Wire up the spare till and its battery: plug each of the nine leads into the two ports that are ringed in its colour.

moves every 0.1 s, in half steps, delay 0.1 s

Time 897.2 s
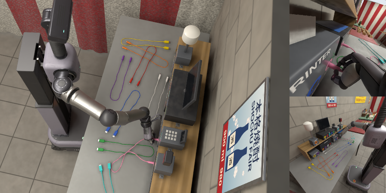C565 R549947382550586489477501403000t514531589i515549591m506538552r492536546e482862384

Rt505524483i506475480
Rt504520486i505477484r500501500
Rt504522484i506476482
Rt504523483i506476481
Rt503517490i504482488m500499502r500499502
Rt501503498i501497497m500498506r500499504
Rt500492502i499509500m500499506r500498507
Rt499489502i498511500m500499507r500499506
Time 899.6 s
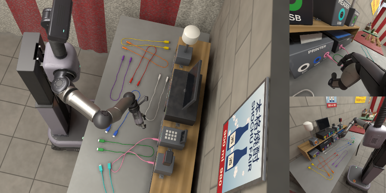C565 R535931405549587505509500400015t514520591i514559591m505537562r492533556e477850378

R513560538
hold
R501512509500496500500
hold
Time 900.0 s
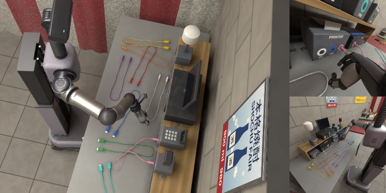C565 R538942414547587513527500404015t514520591i514559591m505537562r492533556e481856384

hold
hold
R512516506500502500500
R524536510
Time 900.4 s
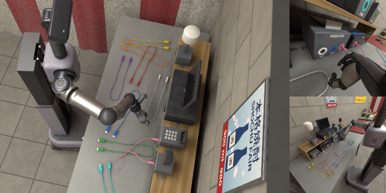C565 R538943414546588514528500404015t514520591i514559591m505537562r492533556e481856384

R537554513500504500500
R541562515499506498500
R537558513
R527548510
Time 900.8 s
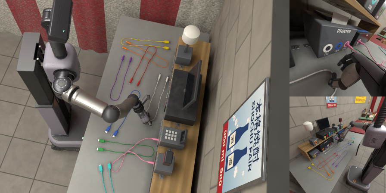C565 R544951415547588512525500403015t514520591i514559591m505537562r492533556e484861389

R516530508
hold
hold
Rt500503500i500496500
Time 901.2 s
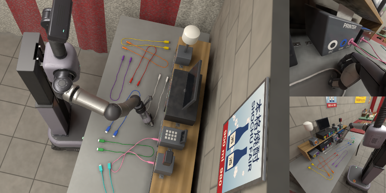C565 R547955416548587512525500403014t514521590i514559591m505537562r492533556e486866394

Rt500504500
R501504502i500496500
Ri500496501
Rt500502501i501496501
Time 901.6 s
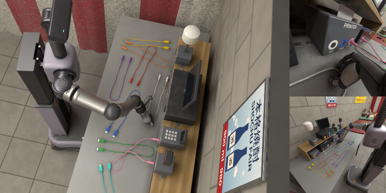C565 R547955417548587512525500403010t515524590i515555591m505537562r492533556e486866394

Rt500502501i501496501
Rt500503500i501495500
Ri500495500
Rt499503500i500495500
